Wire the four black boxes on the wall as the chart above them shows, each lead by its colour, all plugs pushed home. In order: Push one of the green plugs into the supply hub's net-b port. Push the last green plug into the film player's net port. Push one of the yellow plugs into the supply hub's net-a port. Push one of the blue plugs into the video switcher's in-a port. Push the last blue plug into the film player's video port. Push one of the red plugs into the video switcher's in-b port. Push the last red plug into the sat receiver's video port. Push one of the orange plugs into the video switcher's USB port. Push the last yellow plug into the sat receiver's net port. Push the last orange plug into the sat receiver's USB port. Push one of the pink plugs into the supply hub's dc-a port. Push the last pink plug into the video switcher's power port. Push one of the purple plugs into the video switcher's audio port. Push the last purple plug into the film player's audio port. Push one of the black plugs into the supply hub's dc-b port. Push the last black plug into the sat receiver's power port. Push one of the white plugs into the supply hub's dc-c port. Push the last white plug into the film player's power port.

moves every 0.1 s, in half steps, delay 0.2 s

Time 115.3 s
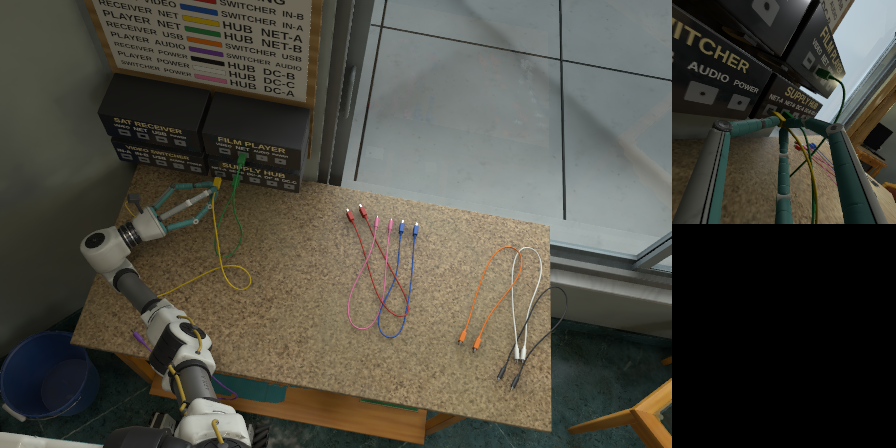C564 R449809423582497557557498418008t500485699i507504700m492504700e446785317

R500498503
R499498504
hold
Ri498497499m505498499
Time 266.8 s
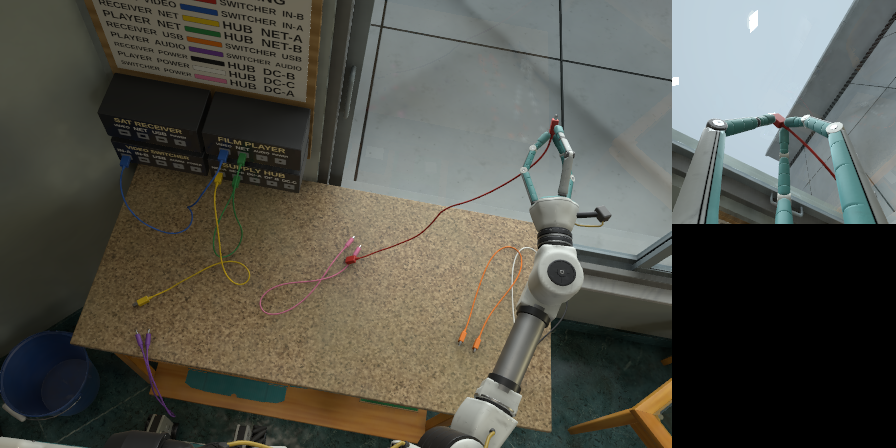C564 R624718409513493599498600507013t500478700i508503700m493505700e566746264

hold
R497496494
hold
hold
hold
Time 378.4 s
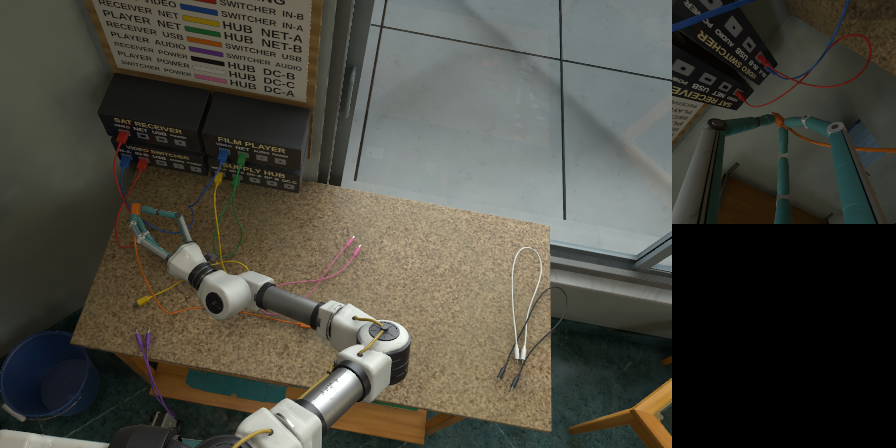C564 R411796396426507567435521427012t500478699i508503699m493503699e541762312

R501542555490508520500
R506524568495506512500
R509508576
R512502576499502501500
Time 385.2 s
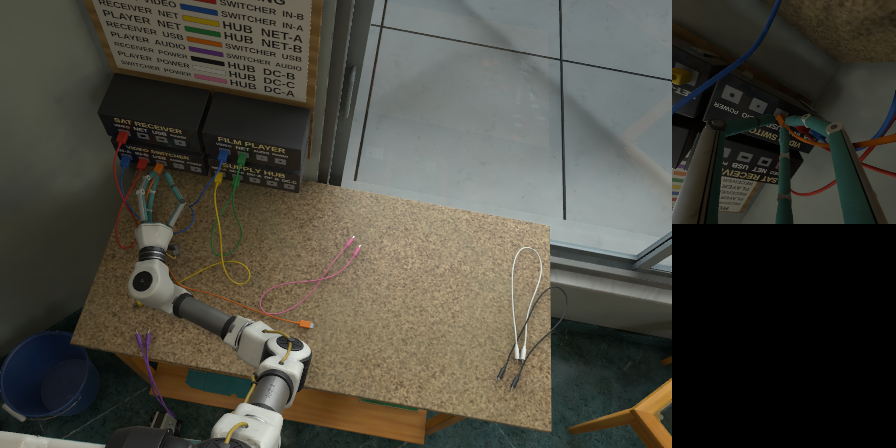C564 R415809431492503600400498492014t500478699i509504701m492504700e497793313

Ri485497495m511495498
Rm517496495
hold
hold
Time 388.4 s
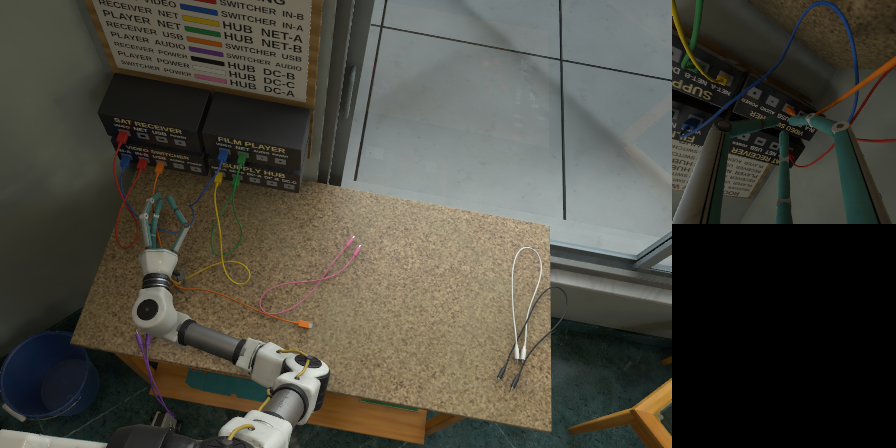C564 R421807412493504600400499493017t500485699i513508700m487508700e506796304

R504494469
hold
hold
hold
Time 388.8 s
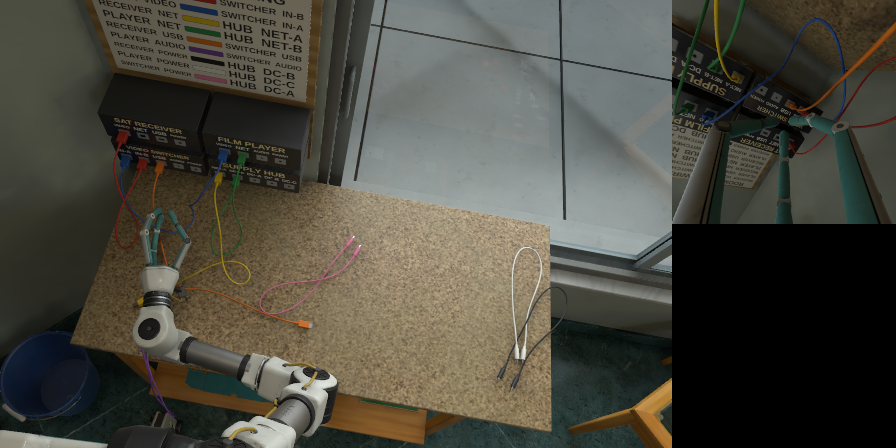C564 R423805403493504600400499493017t500485699i513508700m487508700e511798298

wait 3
R497492492501496496500
R498484485504490490500e529484504
R499474475508484483500e548474503
R498466466507478477500
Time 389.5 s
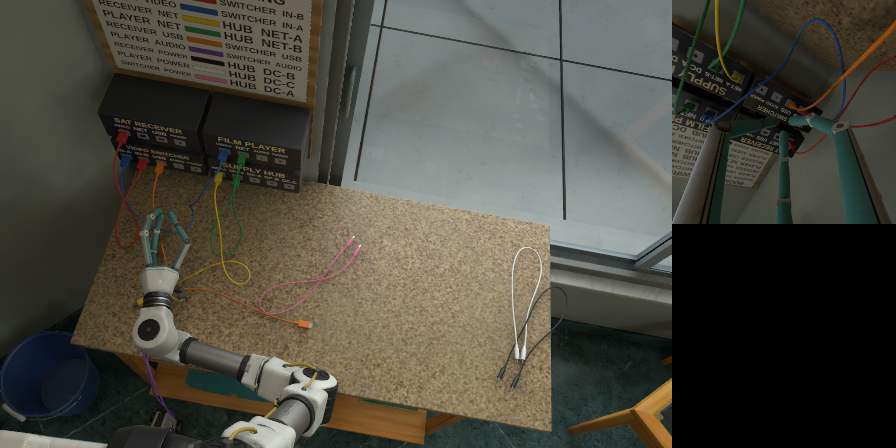C564 R423805402492503600400500492017t500485699i513508700m487508700e511798298

R498460463509474473500
R497458459511470470500
R498456458513470468500
R498456458513470468500
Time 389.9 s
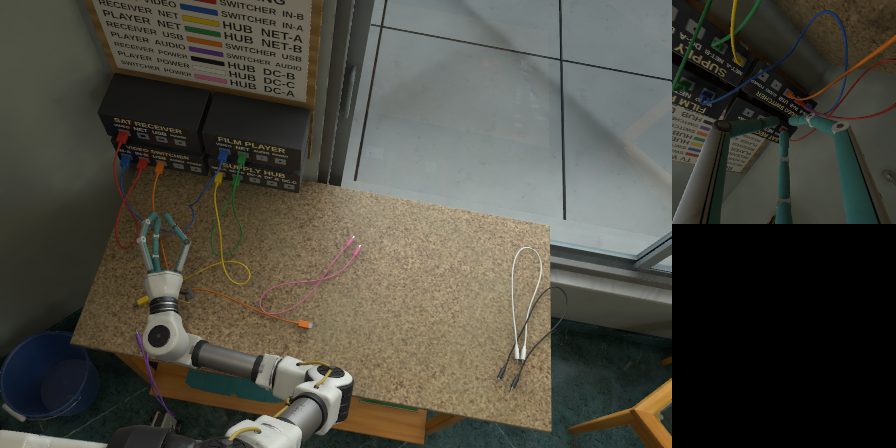C564 R422800397481501598403513481017t500485699i513508700m487508700e520793299

R498454458513470468500
R497456459513470468500e569436501
R497456459514470467500e567432501
R495454461515470468500e562432500
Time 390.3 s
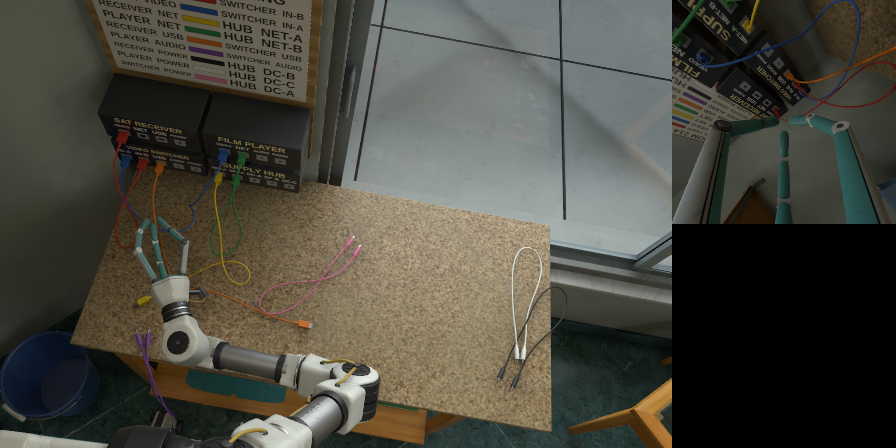C564 R421793390463499593412533466017t500485699i513508700m487508700e532784298

R495454461515470468500e559432497
R495454461515470468500
R495454461515472468500
R495454461515472468500
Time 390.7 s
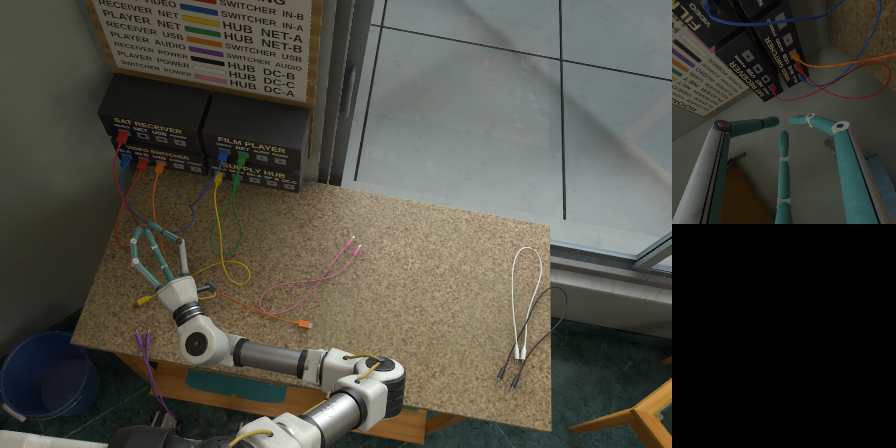C564 R420785383447500585427552455017t500485699i513508700m487508700e543773299

R494454459515472468500
R495454461515470468500
R495454461515470468500
R494456462515470468500
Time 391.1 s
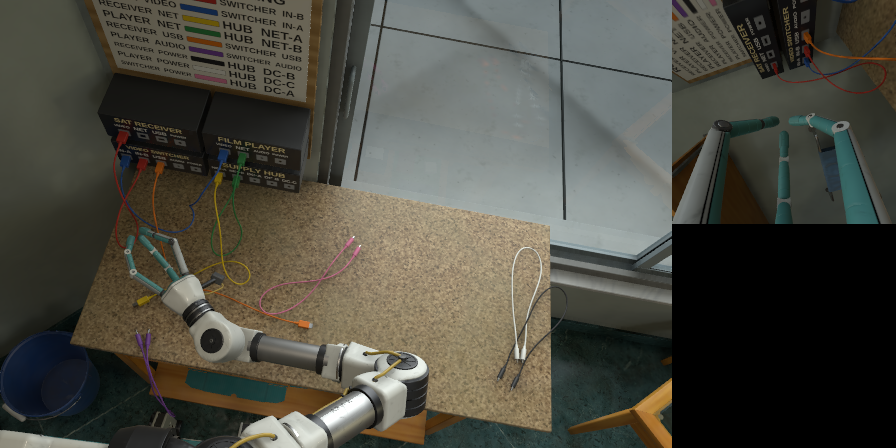C564 R419778375434504575447569450017t500485699i513508700m487508700e551762298

R494464468515470468500
R494478473516470471500
R496500483516470471500
R498522493516470471500
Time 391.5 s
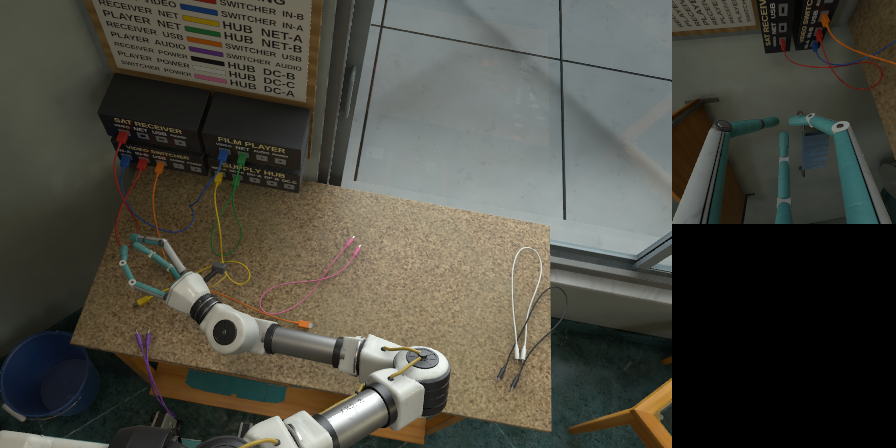C564 R418771368423511563471582450017t500485699i513508700m487508700e557749298

R499538501516468471500
R500550508514468470500
R502556510514470470500
R502556510514470470500
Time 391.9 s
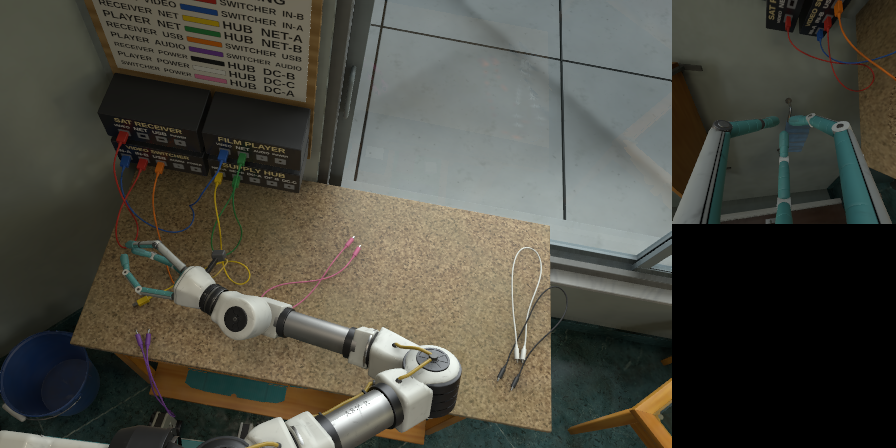C564 R417774365415519549494590456017t500485699i513508700m487508700e559746296

R499556507516468471500
R500556508514466472500
R499554507513466474500
R500554508513466474500
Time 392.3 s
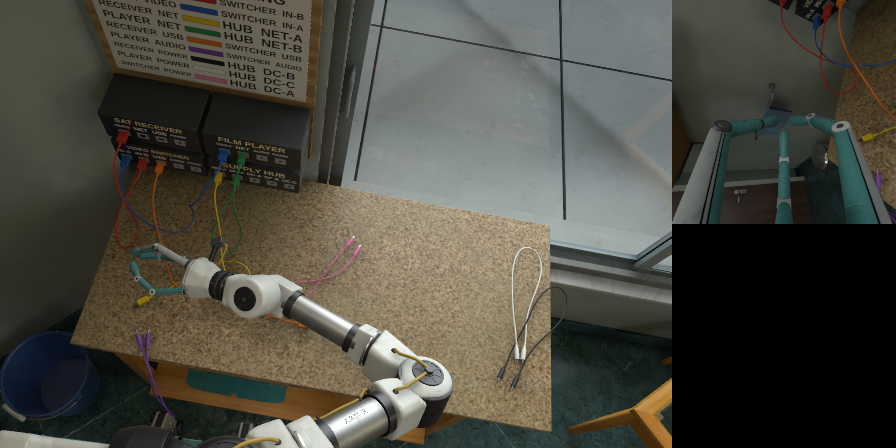C564 R418785367412531535519592466017t500485699i513508700m487508700e557756294

R500556508513466474500
R499558510513464474500
R499560510512464475500
R499560510509462476500
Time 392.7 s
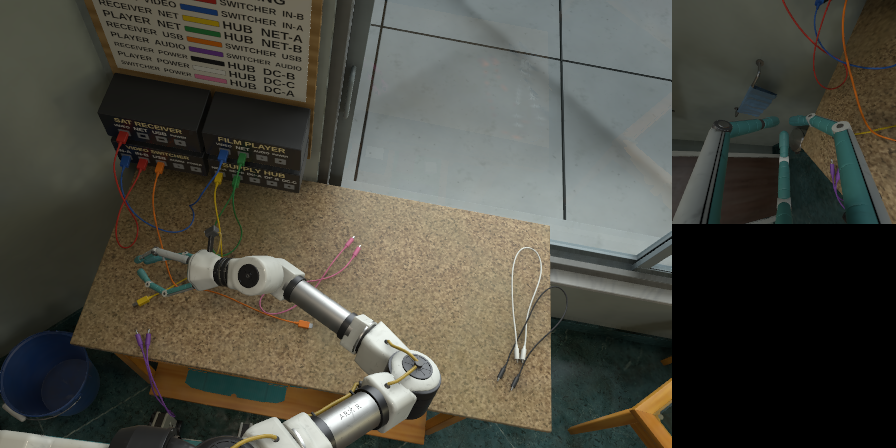C564 R419796367412542520538590480017t500485699i513508700m487508700e552759299

R499562510507462477500
R499560510507462477500
R499562510506462478500
R499564510506460478500
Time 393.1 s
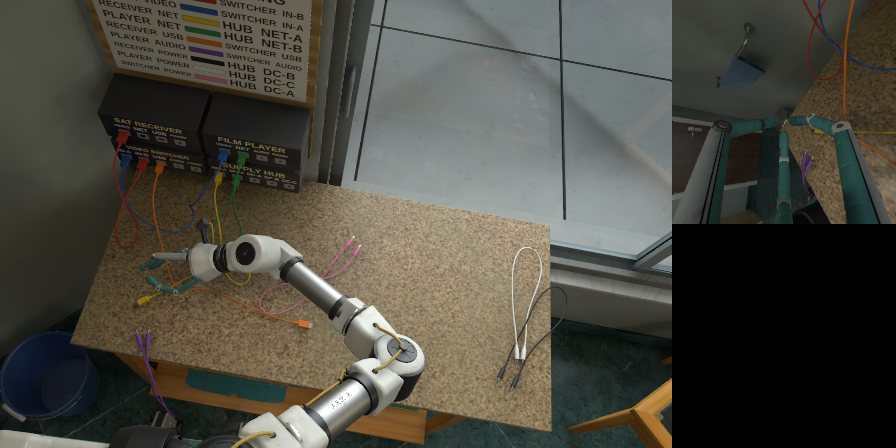C564 R419808368416554503554584496017t500485699i513508700m487508700e546761307

R498566511505460480500
R498566511502462483500
R498566509502468486500
R497564506502474489500
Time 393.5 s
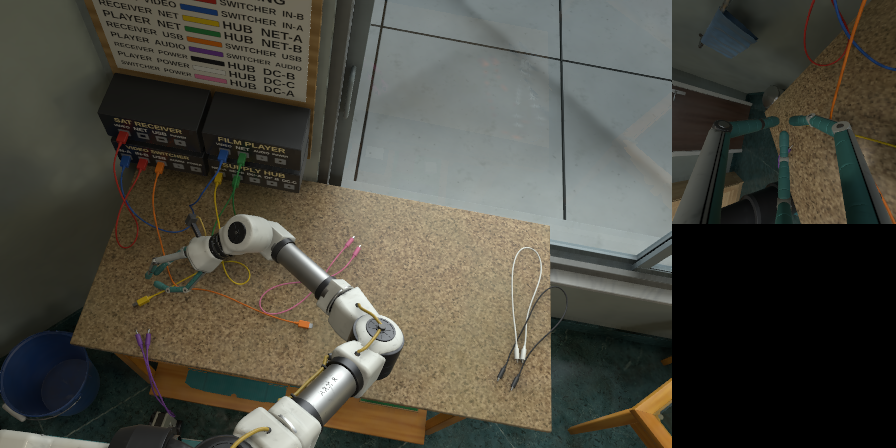C564 R420821369424564486562577513017t500485699i513508700m487508700e536762317

R497554503502484491500
R499542501501492496500
R499524499
hold
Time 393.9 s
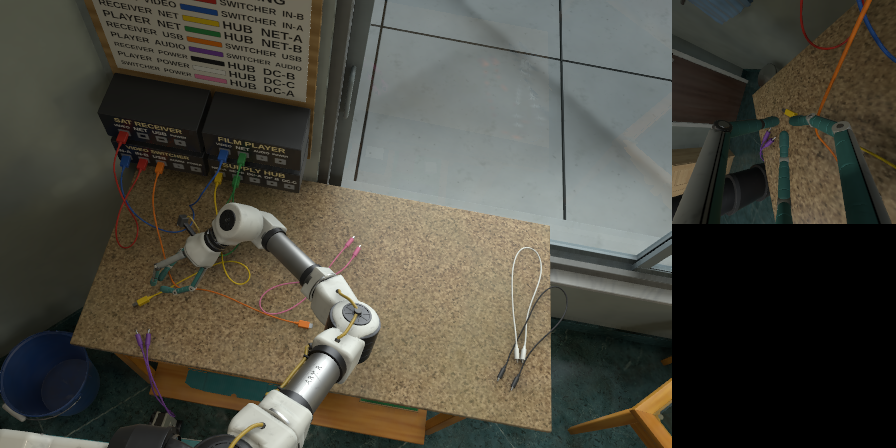C564 R420832370432569474564573525017t500485699i513508700m487508700e527765323

R499502499501500499500
hold
hold
hold
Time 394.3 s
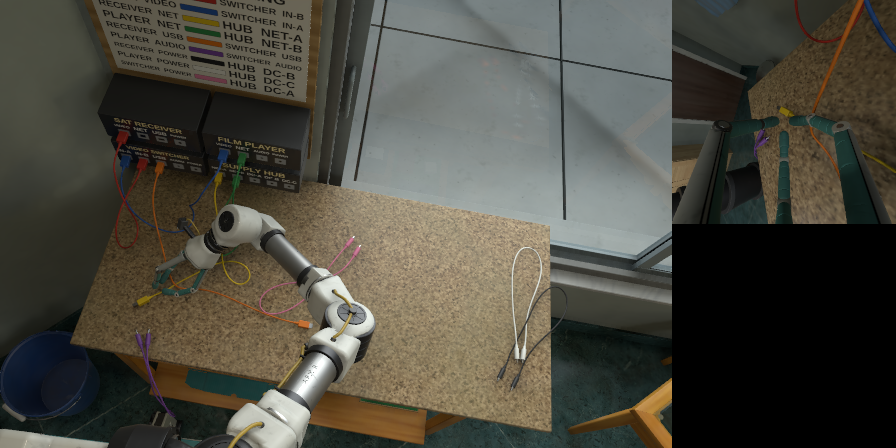C564 R420836370433569473564572526017t500485699i513508700m487508700e526766323

hold
Rt500497500
hold
Rt500498500
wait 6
R491504498500496500500
R484510496500492500500
R473522494500486500500
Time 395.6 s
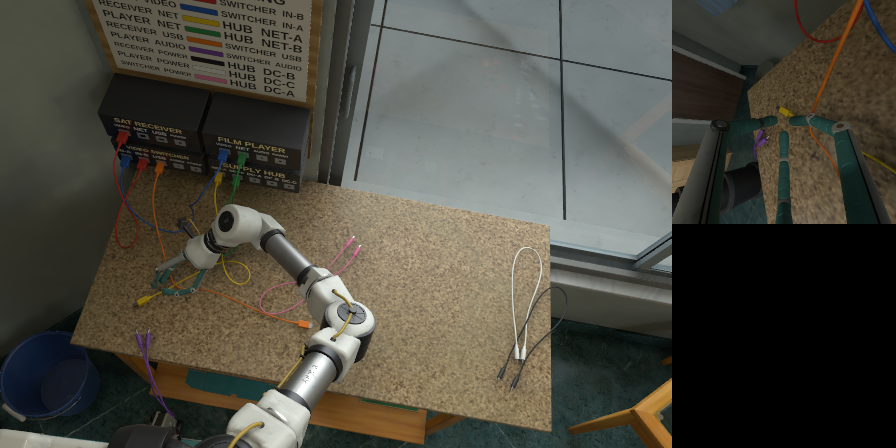C564 R420836370433569473564572526019t500482699i513508700m487508700e526766323

R466528493500482500500
R461534492499480499500
R461536492499482499500
R469534493500486500500
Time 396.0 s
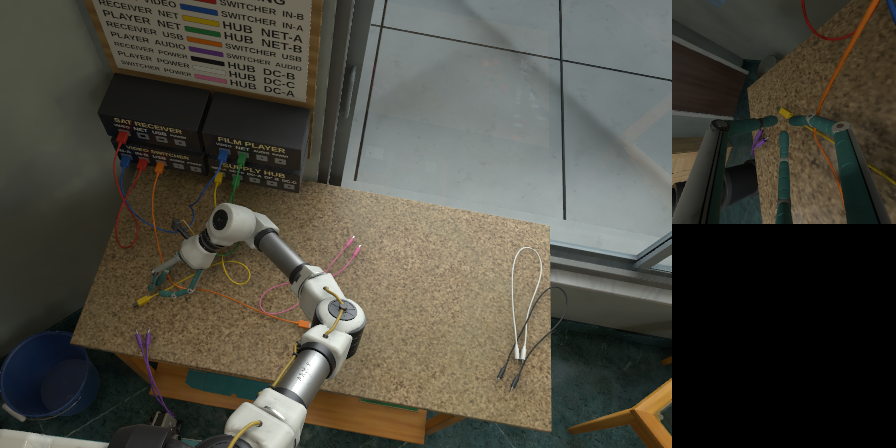C564 R417839369435569469562572530019t500482699i513508700m487508700e520768326

R477530493501490499500
R486524495
R490522496
R493518496
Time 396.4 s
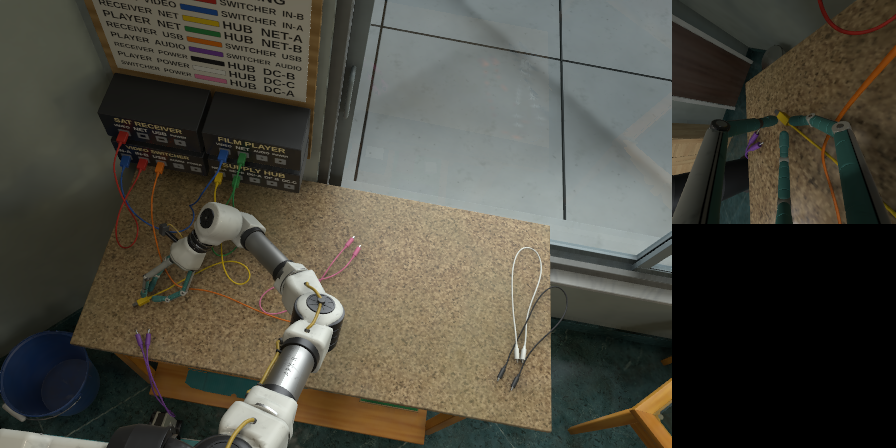C564 R412846368438569462559572536019t500482699i513508700m487508700e511770329

R496512496500500500500
R497506497
hold
hold
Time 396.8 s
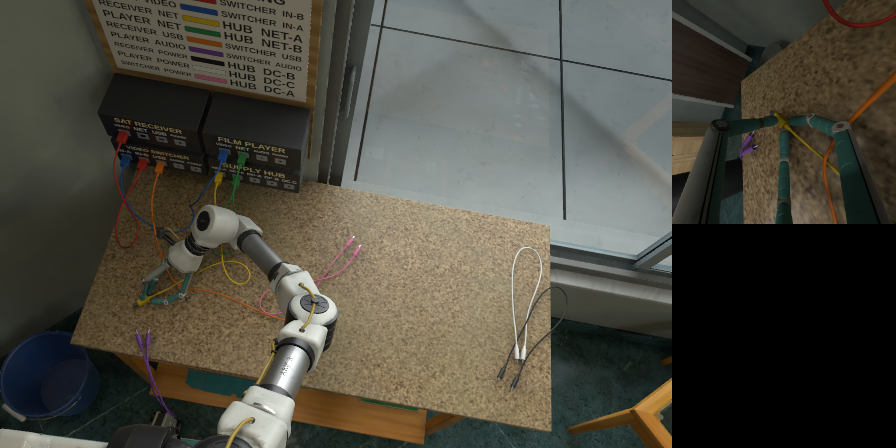C564 R411849367439569462559572537019t500482699i513508700m487508700e509772329

Ri498499500m507496500
Ri487493499
Ri488493499m506496500
hold
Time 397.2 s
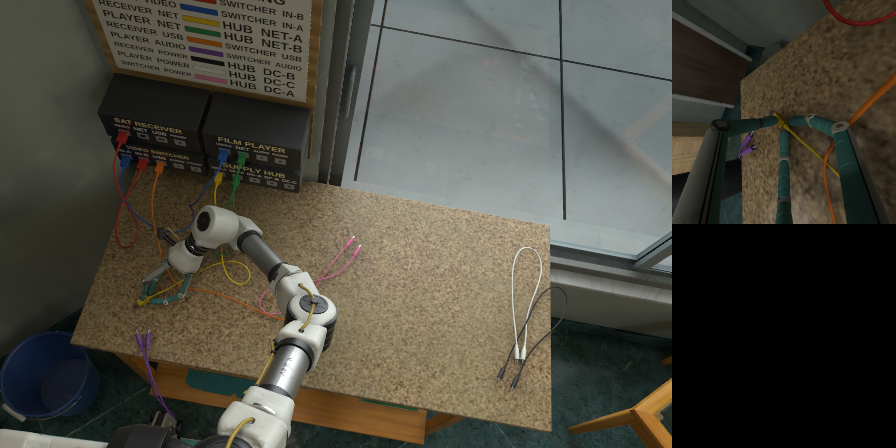C564 R411850367439569462559572537016t500482699i512507700m490506700e508772329

Rm507498498
Rm512498497
Rm516498495
Rm519498494
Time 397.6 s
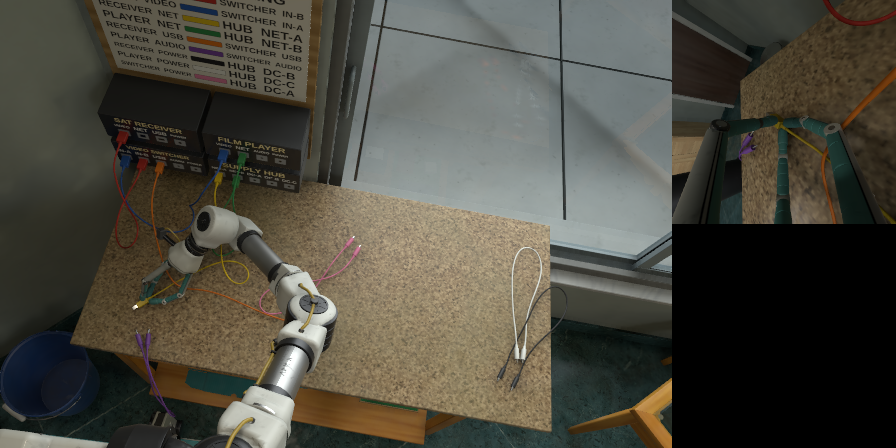C564 R410850367439569462559572537010t500482699i506502700m490503701e508772329

Rm519498492
Rm518498492
hold
hold
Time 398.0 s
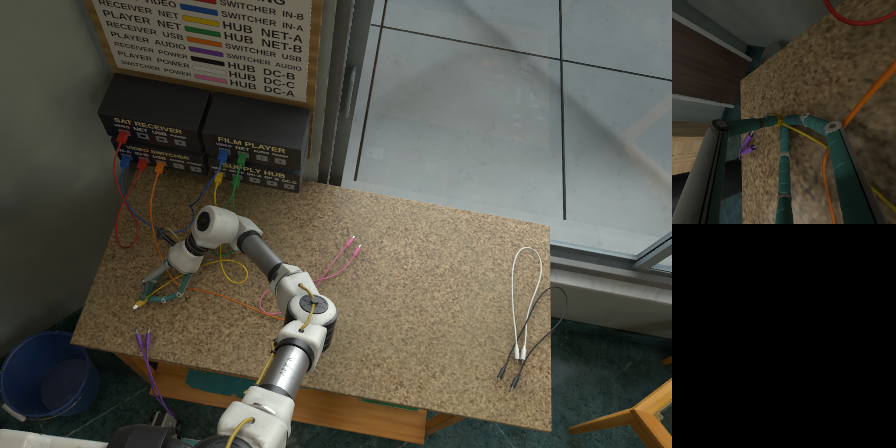C564 R410850367439569462559572537010t500482699i511501702m497504699e508772329

Ri499500500m495502501
Ri499500500m491502502
Rm489502502
Rm494501501
